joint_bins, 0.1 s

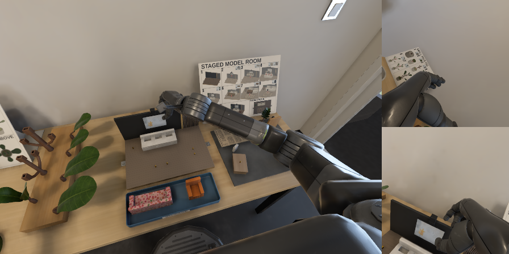R joints 46 29 -57 101 20 -53 65, 556 -26 187, 26 40 -88, 95 7 32, 26, tips 15 18 124, 15 75 126, 6 43 75, -10 40 66, -22 39 60. L joints -26 12 74 128 103 -51 44, 249 485 377, 81 -57 13, -57 -82 -4, 96, tips 15 12 123, 21 -106 124, 4 -106 125, -13 -107 122, -28 -104 102. Torso joints 371. Base. Head -14 50. Camera 65 -17 664, 62 -16 -77, -25 -97 0

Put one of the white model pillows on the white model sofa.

118 128 145 130 127 127 112 68 128 128 128 128 128 128 128 128 128 128 128 128 128 128 128 128 128 128 128 128 128 128 255 128 128 128 128 128 128 128 128 128 128 128 128 128 128 128 128 128 128 128 128 128
